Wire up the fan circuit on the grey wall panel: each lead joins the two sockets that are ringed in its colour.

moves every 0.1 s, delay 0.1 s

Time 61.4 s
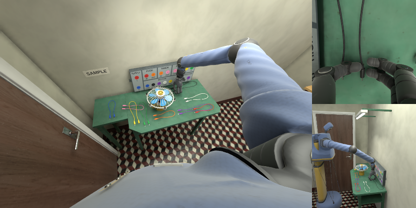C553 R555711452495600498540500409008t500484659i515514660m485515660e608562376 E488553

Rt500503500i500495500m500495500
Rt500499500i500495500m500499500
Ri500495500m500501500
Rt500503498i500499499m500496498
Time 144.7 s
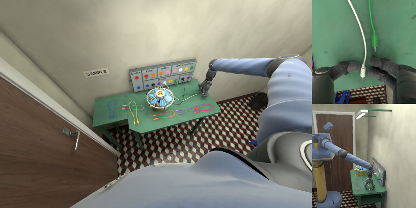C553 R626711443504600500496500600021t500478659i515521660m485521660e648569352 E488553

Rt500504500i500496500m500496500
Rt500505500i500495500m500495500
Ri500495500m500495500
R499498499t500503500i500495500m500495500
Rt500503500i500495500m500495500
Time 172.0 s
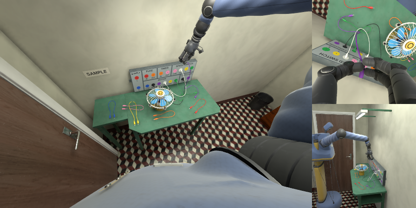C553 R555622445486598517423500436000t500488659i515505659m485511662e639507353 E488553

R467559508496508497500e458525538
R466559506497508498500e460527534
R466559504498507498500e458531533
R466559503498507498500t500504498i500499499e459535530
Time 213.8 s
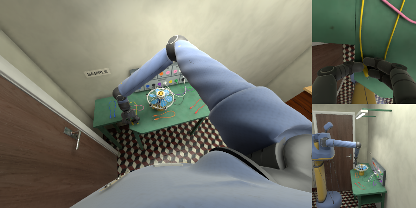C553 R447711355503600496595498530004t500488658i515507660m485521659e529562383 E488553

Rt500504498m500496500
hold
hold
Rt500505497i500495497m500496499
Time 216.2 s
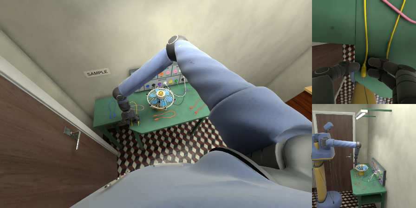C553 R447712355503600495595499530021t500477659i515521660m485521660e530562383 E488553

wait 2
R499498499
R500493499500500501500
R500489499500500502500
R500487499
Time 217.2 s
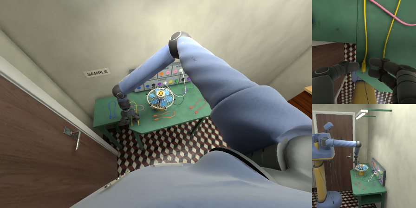C553 R447706355501600496595500530022t500477659i515521660m485521660e532558384 E488553

hold
hold
R499500498501500499500
R498505498502500495500
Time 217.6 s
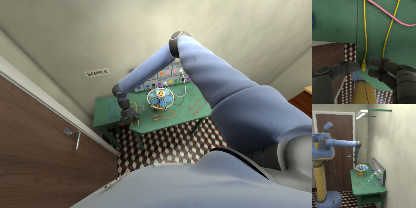C553 R447705355502600496595500530022t500477659i515521660m485521660e532557383 E488553

R496510498503500491500
R496513498502500492500
R497513497501500496500
R497510498500500502500
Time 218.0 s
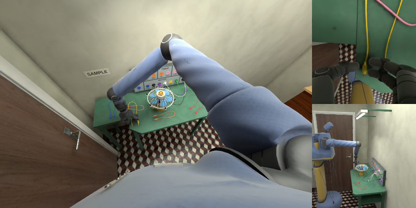C553 R447711355511599498595490530022t500477659i515521660m485521660e522561381 E488553

R496505499499500507500
R497501498498500507500
R497501498498500505500
R497500498499500503500
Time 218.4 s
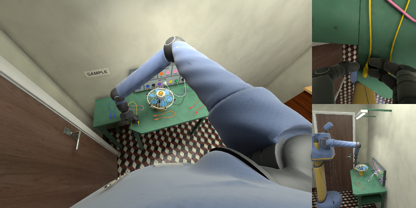C553 R445712354503600496595498530021t500477659i515521660m485521660e526562382 E488553

hold
Ri500500501
hold
Rt500504500i500497501m500496500
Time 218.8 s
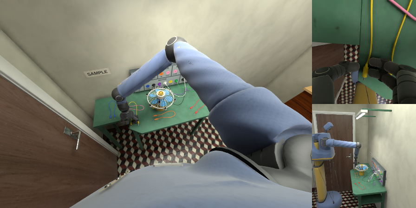C553 R444712354501600496595500530021t500477659i515521660m485521660e528563382 E488553

Rt500505500i500496500m500495500
Rt500505500i500495500
Rt500504500i500495500m500495500
Rt500503500i500496501m500495500
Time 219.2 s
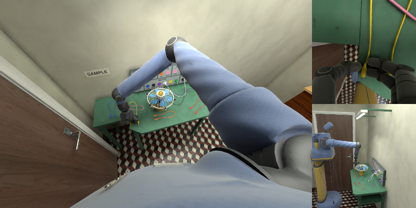C553 R444712354501600496595500530011t500483659i515516659m485516660e528563382 E488553

Rt500503500i500496501m500495500
Rt500498500i500496501m500501500
Ri500495500m500501500
Ri500495500
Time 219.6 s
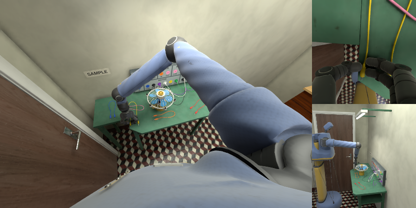C553 R444712354501600496595500530008t500483659i515513660m485514660e528563383 E488553

Ri500495500
Ri500495500
Ri500495500
Ri500495500
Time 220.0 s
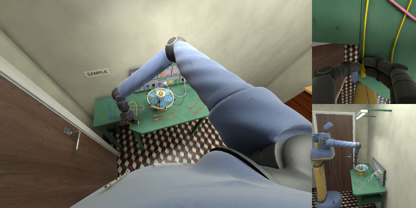C553 R444712354501600496595500530006t500482659i515506660m485514660e528563382 E488553

Rt500504499i500499500m500497499
Rt500509496i500496497m500493497
Rt500514493i500492495m500489495
Rt500514492i500491494m500488494
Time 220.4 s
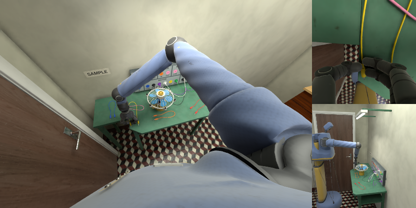C553 R444712354501600496595500530002t500484658i515505659m485513660e528563382 E488553

Rt500509495i500493496m500491495
Rt500505497i500496498m500493497
R500500499t500505498m500494498
Rt500506497m500493497
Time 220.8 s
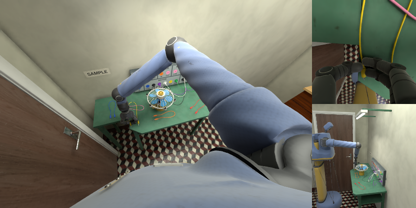C553 R444712354501600495595500530001t500485658i515504659m485513660e528563382 E488553

Rt500508496i500495497m500492496
Rt500509496i500494497m500491496
Rt500510495i500493496m500490495
Rt500511494i500492496m500489495
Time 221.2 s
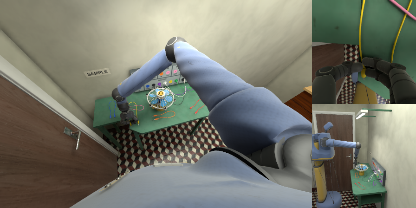C553 R445712354501600495595500530000t500486658i515504659m485513660e529563382 E488553

Rt500512493i500491495m500488494
hold
Rm500488494
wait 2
R499488499
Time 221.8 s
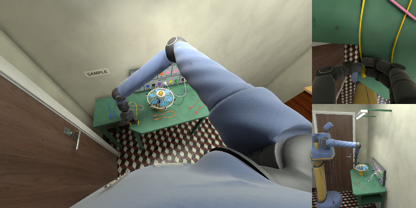C553 R445712354501600495595500530000t500486658i515504659m485513660e529563382 E488553

R499475500500501500500
R499460506501508500500t500511494i500492495m500489495
R500452514501517499500t500508496i500495497m500492496e511472504
R501448526500529497500t500507497i500496498m500493497e515472504
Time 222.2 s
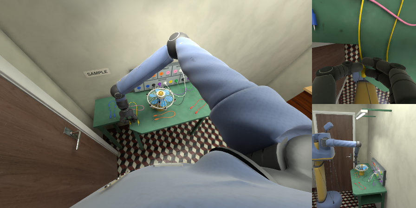C553 R445700356501600496597500522000t500486658i515503659m485513660e533553384 E488553

R501448534500538497500t500508496i500495497m500492496
R501449538500542497500t500509495i500493496m500490495
R501450538499543496500t500511494i500492495m500489495
R501450539499544496500t500512493i500491495m500488494e509475500
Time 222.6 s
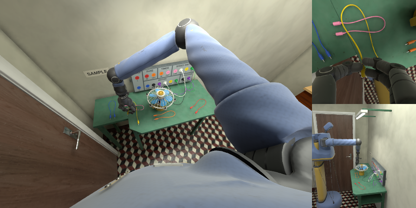C553 R445678371503600495595496468000t500486658i515504660m485513661e541544385 E488553

R500449538499544496500t500513492i500490494m500487493e504463498
R500448538499543497500e507468498
R501450537498542497500e508469497
R502448538497543498500e506464495
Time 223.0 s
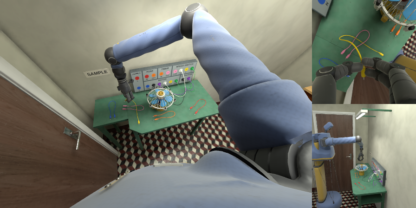C553 R445660385503600492562492422000t500486658i515503660m485513661e544533385 E488553

R502445537496543498500e506463494
R502442534495543499500e509468494
R501438532494542500500e511470494
R501434529493542501500e516468492
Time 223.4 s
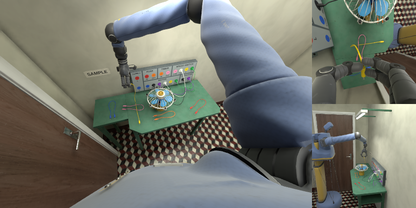C553 R446634403497599484496484401000t500486658i515503660m485513661e549514381 E488553

R502428526493542503500e522469492
R502425521492540505500e530481495
R503423518492539507500e537491497
R503424516492538508500e541497497
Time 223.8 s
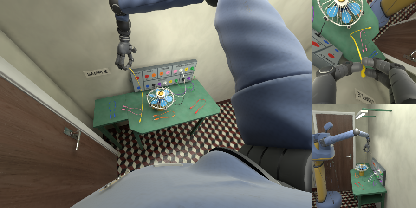C553 R447603414481596480442472424000t500486658i515503660m485513661e563504379 E488553

R502425513493536509500e541498496
R501432511495531509500e537498495
R500442508497526508500
R499456505498521506500
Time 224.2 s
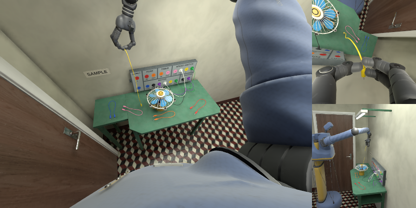C553 R447576420462591485419459459000t500486658i515503660m485513661e576502377 E488553

R499469502499515505500
R501481497500509503500
R503489491500505502500
R502494492
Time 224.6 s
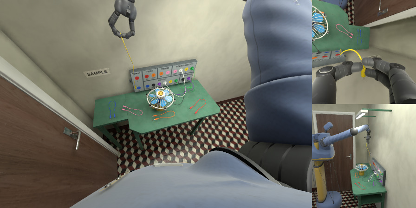C553 R447561421453588494414453480000t500486658i515503660m485513661e586502375 E488553

Rt500510494i500493496m500490495
Rt500507497i500496498m500493497
hold
hold
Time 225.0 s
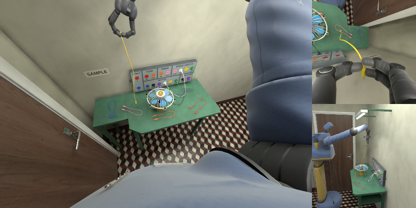C553 R448560420452588494414452481000t500486659i515503660m485513661e586502375 E488553

hold
R499498497
R499498496
hold
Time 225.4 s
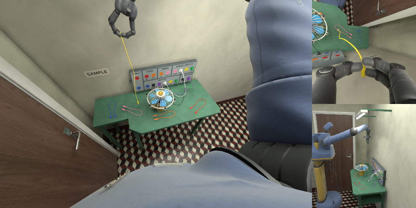C553 R448560420452588494414452481000t500486659i515504660m485513661e586502375 E488553

hold
hold
hold
R503499488
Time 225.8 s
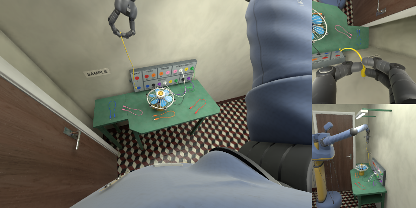C553 R448560420452588494414452481000t500486659i515504660m485513661e586502375 E488553

R507499476
R512498467e523503495
R515498463t500508496m500492496e526503494
R519498462499500500500e529505493
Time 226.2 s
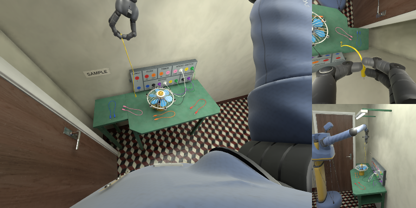C553 R452560410452588495414452481000t500486659i515504660m485513661e596503373 E488553

R522499462t500509495i500494496m500491495e531506492
R528500462t500510494i500493495m500490494
R535499459t500512493i500492494m500489494
R542499457t500513492i500491494m500488493
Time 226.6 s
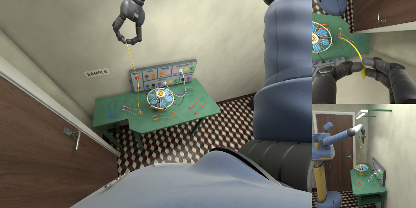C553 R461561396452587495414452482000t500486659i515504660m485513661e606504370 E488553

R547499457t500514492i500490494m500487493e551507477
R551498459
R555498463
R559499471m500486493
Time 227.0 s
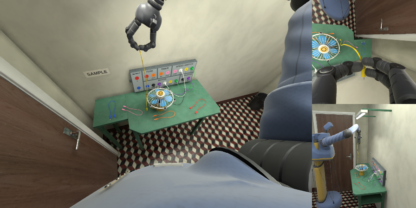C553 R481560379451587495415452482000t500486659i515503660m485513661e627507361 E488553

R561499480e556515462
R563499490e553515460
R563499499e549516460
R563498509e542515462
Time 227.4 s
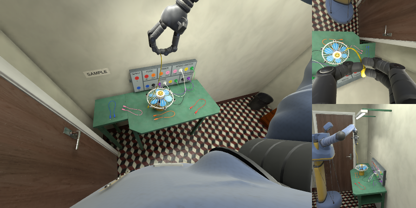C553 R510561372451587495415451482000t500486659i515503660m485513661e655515342 E488553

R563499517
R562499526
R560499533
R556499538e514504483
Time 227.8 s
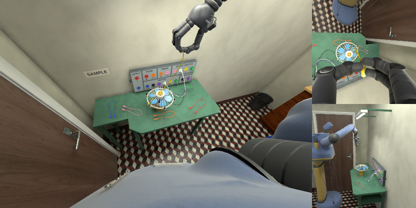C553 R537561381451587494415451482000t500486659i515503660m485513661e667521330 E488553

R551499540e509490484
R549498544e504480487
R548497549e498474492
R546498553e491468498
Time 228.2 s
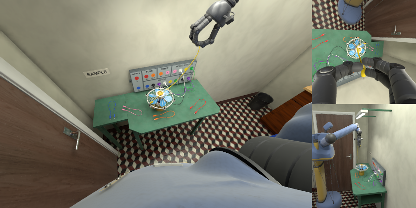C553 R558561399451587493415451482000t500486659i515503660m485513661e669515325 E488553

R544499555e484461502
R539499553e478457506
R535497548e474458509
R531497543e474469514
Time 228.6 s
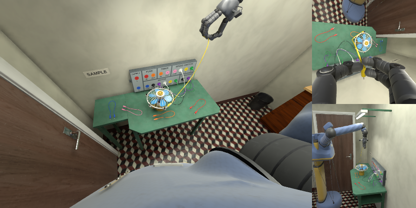C553 R576561422451587492415450482000t500486659i515503660m485513661e660498327 E488553

R528497538e474481519
R525497535e474487522
R522497532e473490523
R519498528e473491522
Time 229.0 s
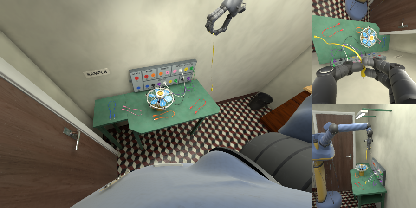C553 R587561438451587493415451482000t500486659i515503660m485513661e650491334 E488553

R515498523e474491520
R511502517e479494516
R508513512t500512492m500487493
R506525507t500513492
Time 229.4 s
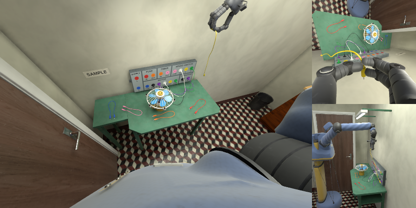C553 R593561447451587493415451482000t500486659i515503660m485513661e643488339 E488553

R504531504t500510494i500492495m500489495
R502531501t500507496i500495497m500492496
R499527499
R498519497t500508495i500494496m500491495
